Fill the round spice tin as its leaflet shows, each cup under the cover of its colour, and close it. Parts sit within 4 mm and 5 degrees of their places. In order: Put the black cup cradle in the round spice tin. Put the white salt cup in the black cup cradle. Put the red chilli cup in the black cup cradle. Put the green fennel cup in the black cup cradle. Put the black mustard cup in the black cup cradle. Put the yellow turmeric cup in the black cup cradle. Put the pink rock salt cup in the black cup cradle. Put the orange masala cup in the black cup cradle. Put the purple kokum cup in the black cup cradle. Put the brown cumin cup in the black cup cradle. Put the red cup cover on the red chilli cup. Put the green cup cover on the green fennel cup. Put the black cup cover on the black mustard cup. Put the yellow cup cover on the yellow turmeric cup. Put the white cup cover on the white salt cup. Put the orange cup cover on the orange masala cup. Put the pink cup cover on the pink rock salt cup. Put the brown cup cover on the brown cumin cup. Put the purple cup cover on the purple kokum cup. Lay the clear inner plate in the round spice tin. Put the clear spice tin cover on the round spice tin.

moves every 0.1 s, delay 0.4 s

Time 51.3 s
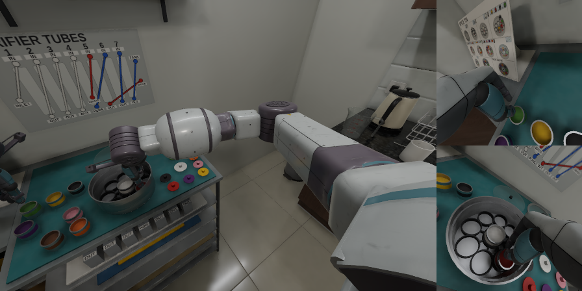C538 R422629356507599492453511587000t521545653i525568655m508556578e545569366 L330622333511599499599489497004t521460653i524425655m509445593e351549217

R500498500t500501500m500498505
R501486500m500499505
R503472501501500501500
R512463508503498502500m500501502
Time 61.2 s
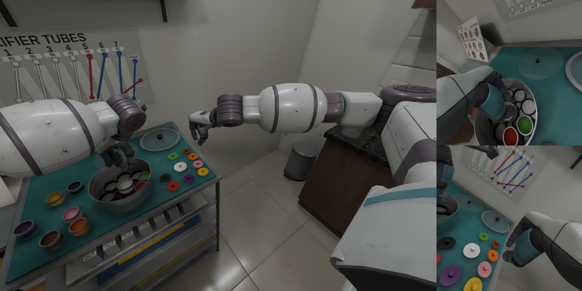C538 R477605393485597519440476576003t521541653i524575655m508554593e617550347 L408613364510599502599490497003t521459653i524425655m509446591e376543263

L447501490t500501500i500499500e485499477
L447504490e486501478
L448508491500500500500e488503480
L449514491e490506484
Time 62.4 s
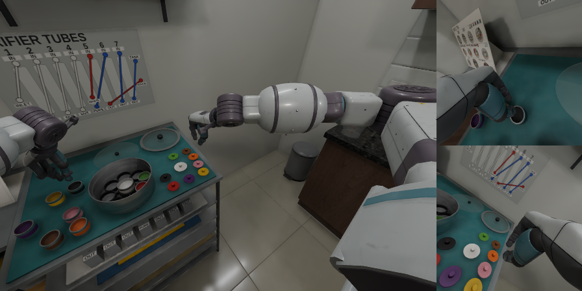C538 R477605393485597519440476576003t521541653i524575655m508554593e617550347 L355620355511599499599489497004t521460653i524424655m509446593e361545241

L500500500
hold
hold
L500510500
L501518500e501506501
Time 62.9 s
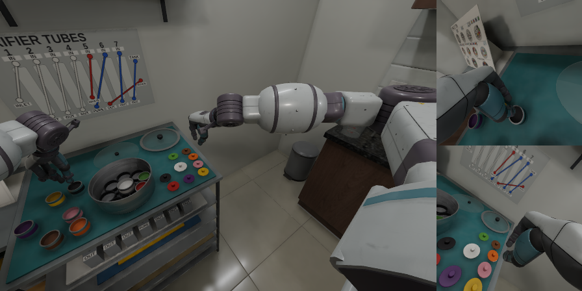C538 R477605393485597519440476576003t521541653i524575655m508554593e617550347 L355623355511599500599489497004t521460653i524424655m509446593e361546241

L501521500
L500514500
L500508500
hold
Lt500499500
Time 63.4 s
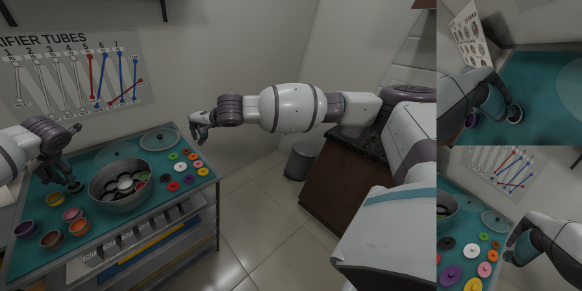C538 R477605393485597519440476576003t521541653i524575655m508554593e617550347 L355627355511599499599489497004t521460653i524424655m509446593e361548241

Lt500496500i500504500
hold
L500501500t500496500i500504500
Lt500496500i500504500
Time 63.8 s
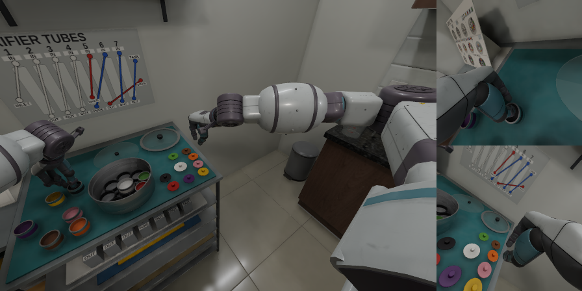C538 R477605393485597519440476576003t521541653i524575655m508554593e617550347 L355630355511599500599489497004t521460653i524424655m509446593e362550241

Lt500496500i500504500
Lt500495500i500504500
Lt500495500i500505500
Lt500494499i500502500
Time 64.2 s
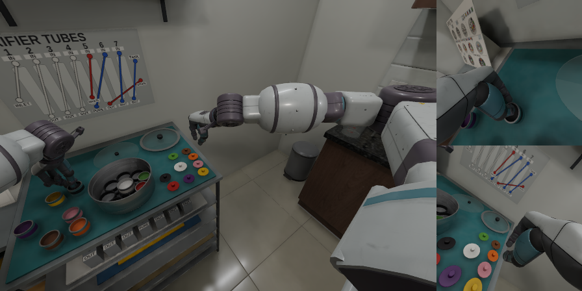C538 R477605393485597519440476576003t521541653i524575655m508554593e617550347 L355630355511599500599489497000t521457653i524428655m509446593e362550241

Lt501497499i501503499
Lt501494497i501506497m500500497
Lt502491496i502510496m500501496
L500499500t501490497m500501496
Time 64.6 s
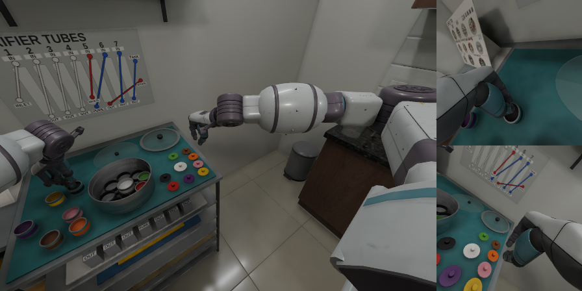C538 R477605393485597519440476576003t521541653i524575655m508554593e617550347 L355630355511599500599489497000t521453654i524432656m509446593e361550241

L501487500500499500500m500500496
L502472501500498500500m500500496
L509458503500496500500m500500496e502478505
L518453505500495500500m500500496e505475511
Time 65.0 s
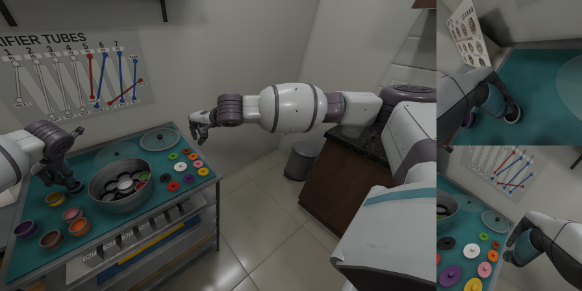C538 R477605393485597519440476576003t521541653i524575655m508554593e617550347 L355630355511599500599489497000t521452652i525433654m509447590e361550241

L531455510500494500500e509477516
L541466513499494500500m500500496e514485523
L548478516499494500500e518489528
L552488518499494500500
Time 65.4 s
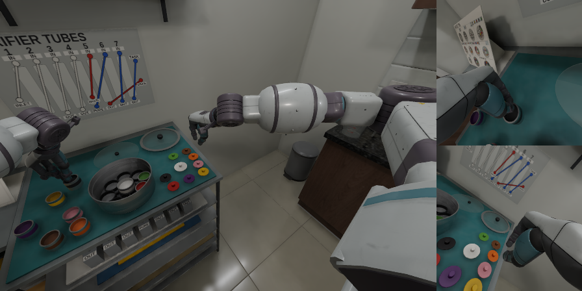C538 R477605393485597519440476576003t521541653i524575655m508554593e617550347 L358618355511599500599489501000t520451653i525433654m509447585e362545242

L555496518499494500500t503491497m500499498
L555501518499494500500
L554507517500494500500e527505533
L551513516500495500500m500498499e527507531
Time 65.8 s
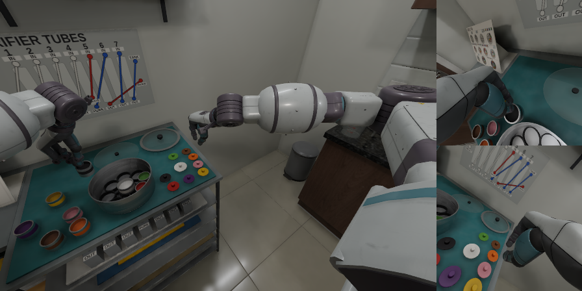C538 R477605393485597519440476576003t521541653i524575655m508554593e617550347 L374605361510599502599489509000t520451653i525434654m509447581e366538250

L540520513500495500500e524512526
L527527509499496499500e518517518
L513523504
L504516501500499499500
